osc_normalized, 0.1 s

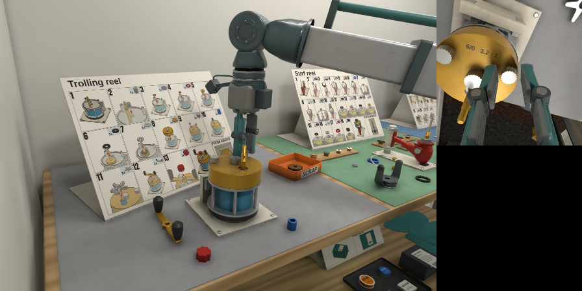R 501 -581 135, 0 1 -100, -93 -38 0, 27. Base. Camera 846 -104 336, -48 -82 -32, -87 50 3

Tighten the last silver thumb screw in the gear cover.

[0.000, 0.000, 0.000, 0.000, 0.000, 0.000, 0.45, 0.000, 0.000, 0.000]
